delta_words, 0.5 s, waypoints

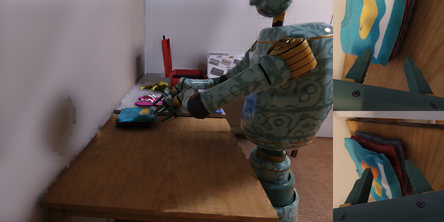R -39 415 1150, -74 66 -12, 66 75 3, 55. L -31 417 1022, -73 66 18, 67 74 3, 55. Base. Camera 485, 1 35 94, 100 -2 0

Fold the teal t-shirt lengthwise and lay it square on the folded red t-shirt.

R right 40 up 40 tipaway 0 open 14 L right 40 up 40 tipaway 0 open 15
